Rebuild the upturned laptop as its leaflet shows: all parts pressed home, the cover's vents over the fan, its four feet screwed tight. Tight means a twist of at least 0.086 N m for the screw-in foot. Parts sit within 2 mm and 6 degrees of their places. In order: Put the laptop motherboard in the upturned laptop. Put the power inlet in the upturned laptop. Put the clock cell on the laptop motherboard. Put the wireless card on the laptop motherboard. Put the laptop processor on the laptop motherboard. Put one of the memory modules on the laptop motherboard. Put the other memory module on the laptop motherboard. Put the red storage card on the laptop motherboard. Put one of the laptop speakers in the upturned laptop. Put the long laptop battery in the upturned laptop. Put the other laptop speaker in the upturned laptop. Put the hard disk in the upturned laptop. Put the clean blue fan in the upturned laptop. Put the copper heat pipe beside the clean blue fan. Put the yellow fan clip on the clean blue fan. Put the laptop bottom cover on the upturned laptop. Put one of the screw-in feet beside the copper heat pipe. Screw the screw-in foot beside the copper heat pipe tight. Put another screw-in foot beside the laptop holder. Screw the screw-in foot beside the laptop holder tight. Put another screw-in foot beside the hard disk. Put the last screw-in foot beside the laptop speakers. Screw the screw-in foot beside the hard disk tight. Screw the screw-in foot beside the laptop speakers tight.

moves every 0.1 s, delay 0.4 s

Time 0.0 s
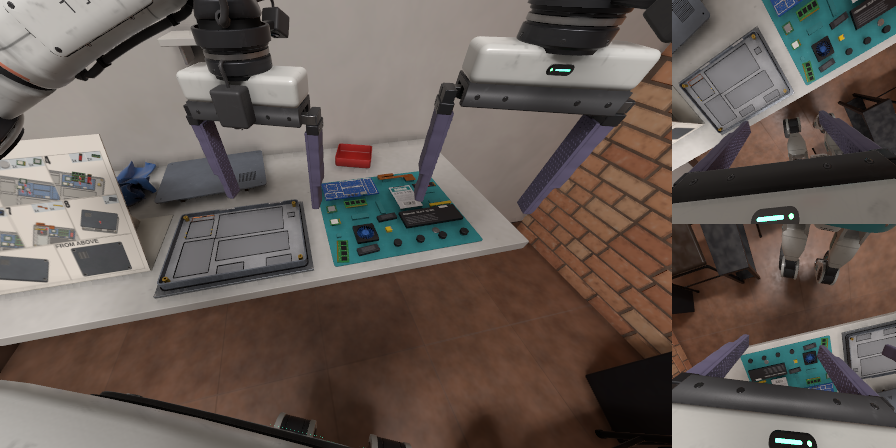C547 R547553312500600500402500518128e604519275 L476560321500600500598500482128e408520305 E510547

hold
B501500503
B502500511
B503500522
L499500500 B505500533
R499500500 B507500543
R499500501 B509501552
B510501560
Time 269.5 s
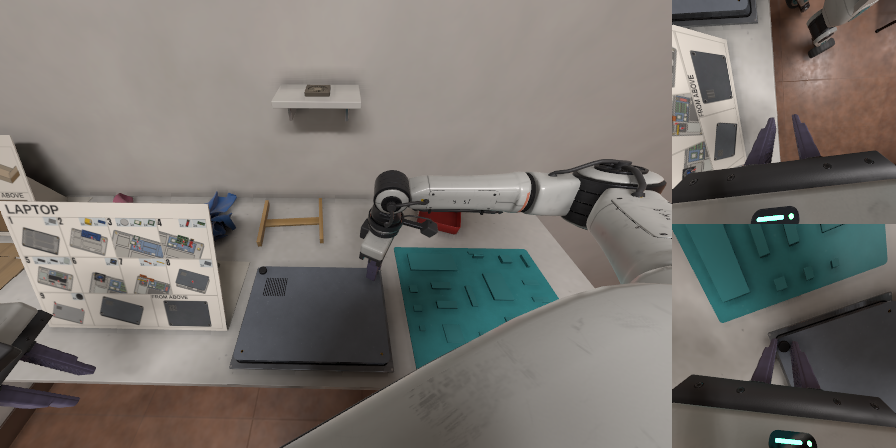C547 R525633331500600500452500412026e598554315 L395615267500600500508500400031e370542196 E476547

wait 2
R500500500500501500492
hold
R500500500500500500492
R500500500500512500500
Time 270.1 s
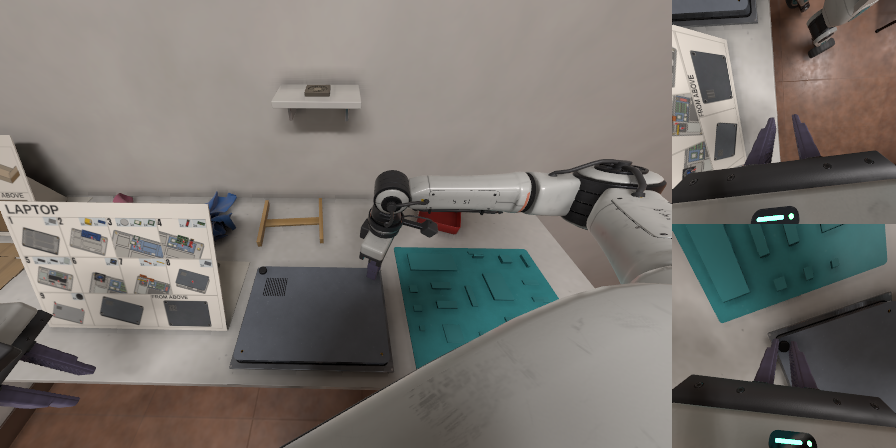C547 R525633331500600500452500412020e598554315 L395615267500600500508500400031e370542196 E476547

R500500500500536500500
R500500500500552500500
R500500500500556500500
R500500500500557500500
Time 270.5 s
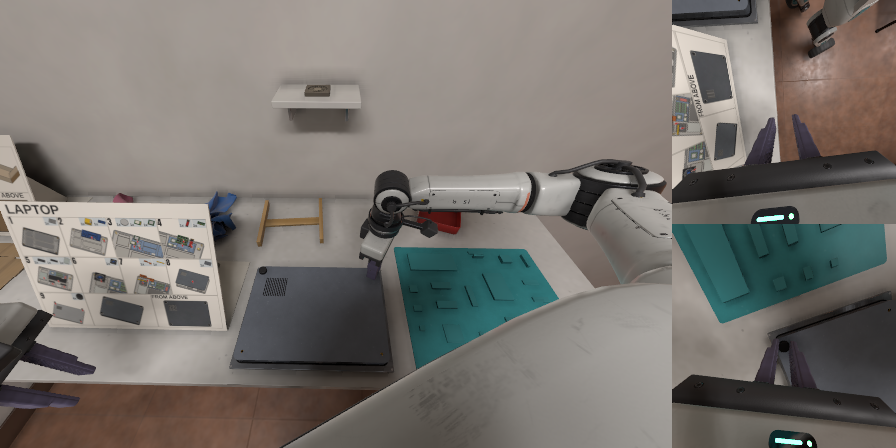C547 R525633331500600500450500414020e598554315 L395615267500600500508500400031e370542196 E476547

R500500500500557500500e499502500
R500500500500557500500
R500500500500557500500
R500500500500557500500
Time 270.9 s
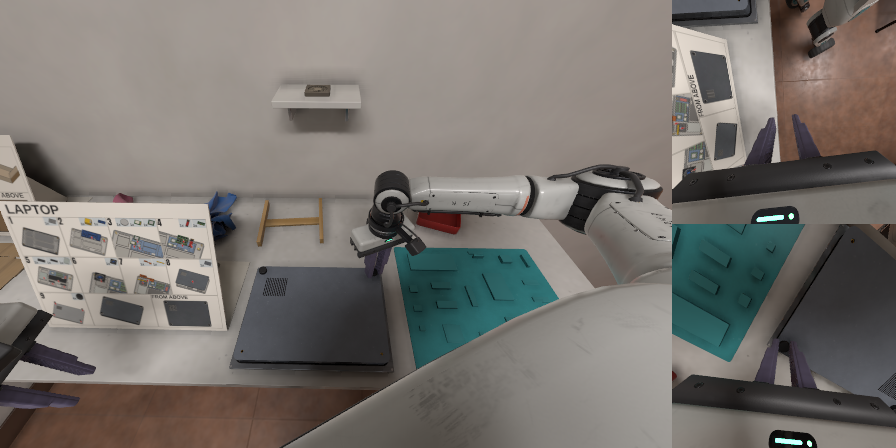C547 R525633331500600500404500472020e598556314 L395615267500600500508500400031e370542196 E476547

R500500500500557500500
R500500500500557500500
R500500500500557500500
R500500500500557500500
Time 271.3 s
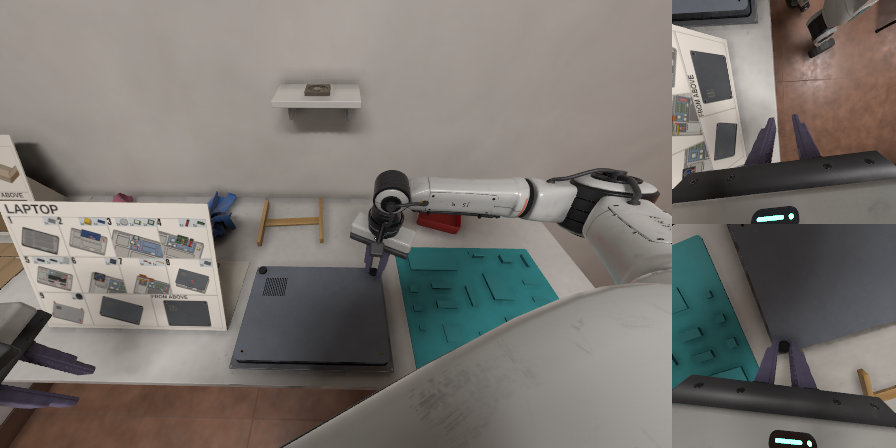C547 R525632331500600500417500555020e598557313 L395615267500600500508500400031e370542196 E476547

R500500500500557500500
R500500500500557500500e501501499
R500500500500557500500
R500500500500557500500
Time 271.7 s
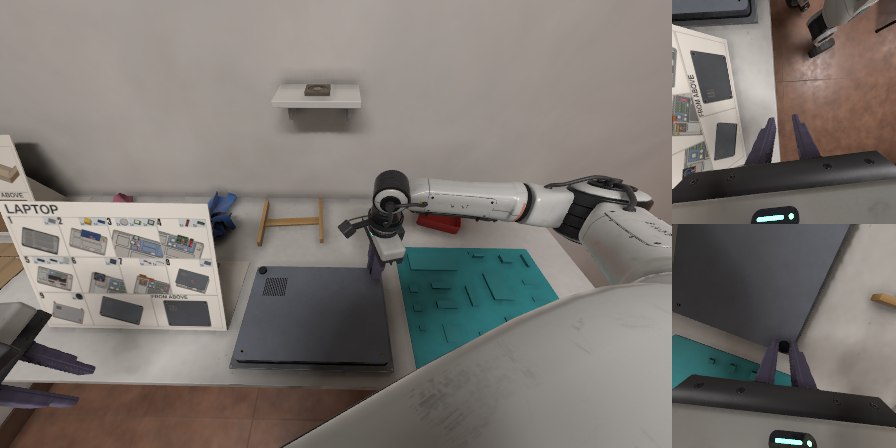C547 R525632331500600500488500599020e597560313 L395615267500600500508500400031e370542196 E476547

R500500500500557500500
R500500500500557500500
R500500500500557500500
R500500500500557500500
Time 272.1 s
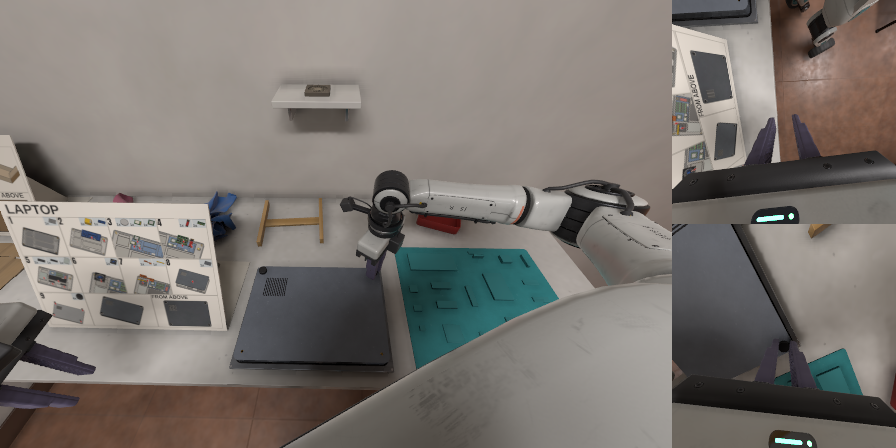C547 R525633331500600500568500573020e597562312 L395615267500600500508500400031e370542196 E476547

R500500500500557500500
R500500500500556500500
R500500500500556500500
R500500500500557500500
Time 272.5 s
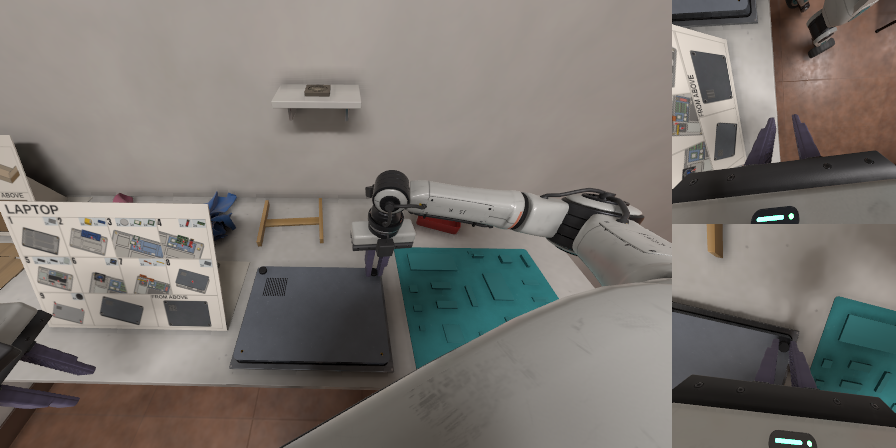C547 R525633331500600500600500496020e597565311 L395615267500600500508500400031e370542196 E476547

R500500500500557500500
R500500500500549500500
R500500500500536500500
R500500500500521500500
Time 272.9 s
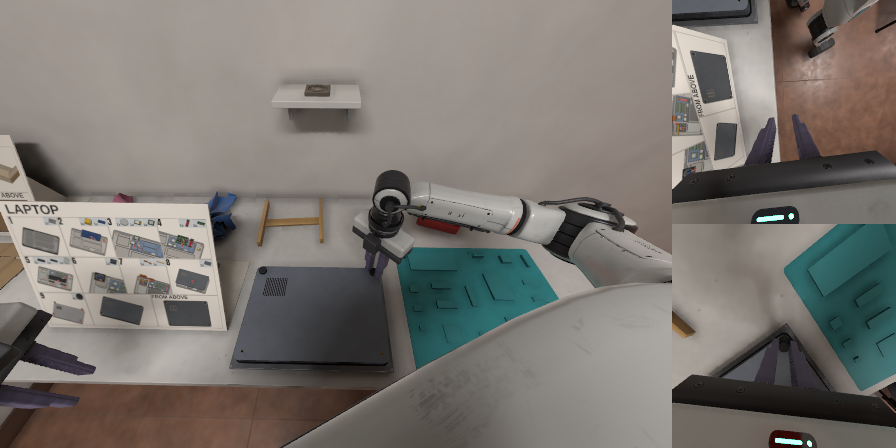C547 R525633331500600500562500422020e597568309 L395615267500600500508500400031e370542196 E476547

R500500500500509500500
hold
hold
R500500500500499500514
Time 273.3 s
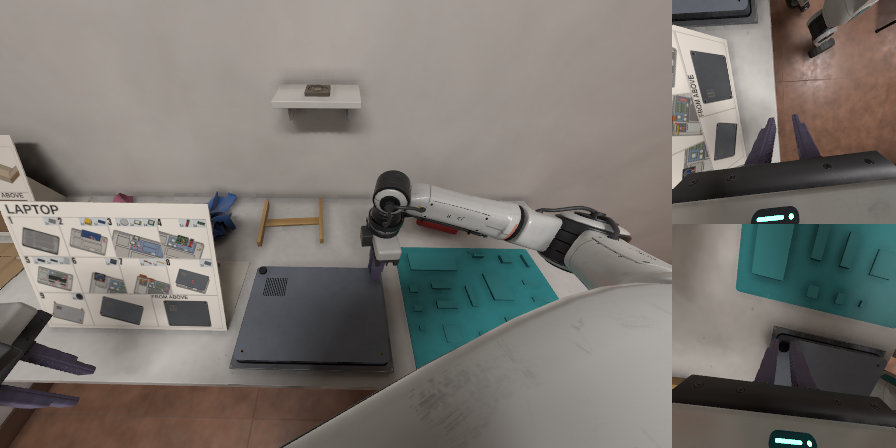C547 R525633331500600500502500400020e596571308 L395615267500600500508500400031e370542196 E476547

R500500500500499500505
hold
hold
hold
hold
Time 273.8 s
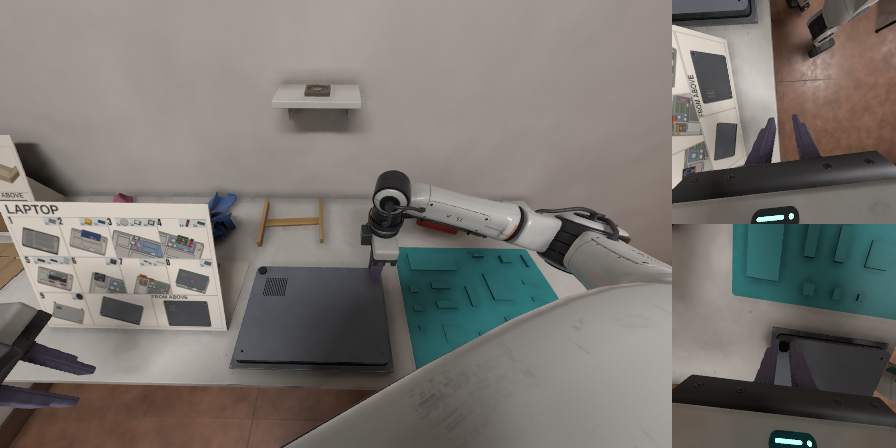C547 R525633331500600500498500400020e596572307 L395615267500600500508500400031e370542196 E476547

R500500500500496500500
R500500500500476500500
R500500500500455500500
R500500500500445500500
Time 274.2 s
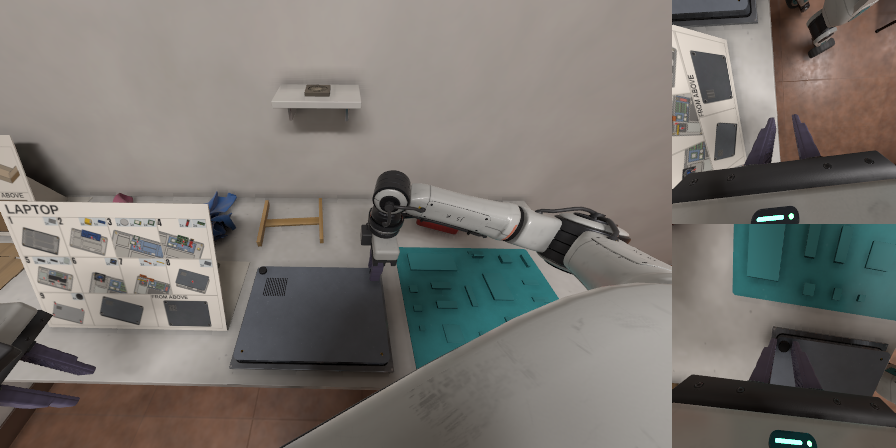C547 R525633331500600500499500400025e596572307 L395615267500600500508500400031e370542196 E476547

R500500500500443500500
R500500500500443500500
R500500500500443500500e501489505
R500500501501443500500
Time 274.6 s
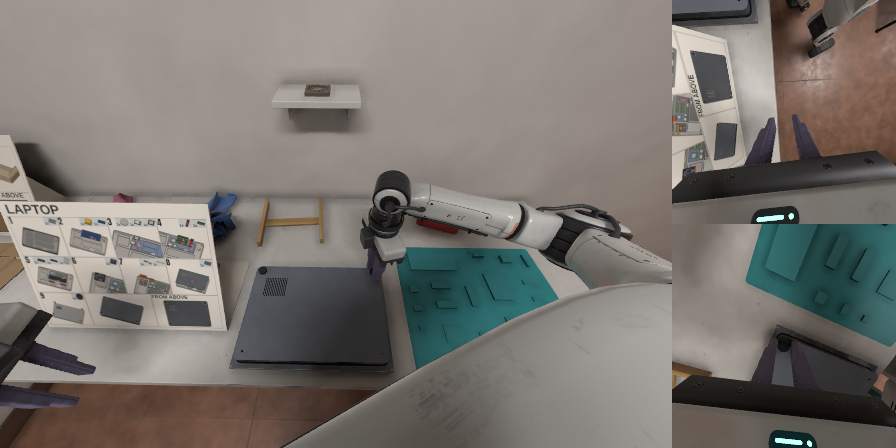C547 R525633331500600500533500406025e596570308 L395615267500600500508500400031e370542196 E476547

R500500500500443501500
R500500499500443500500
R500500500500444500500
R500500500500443500500
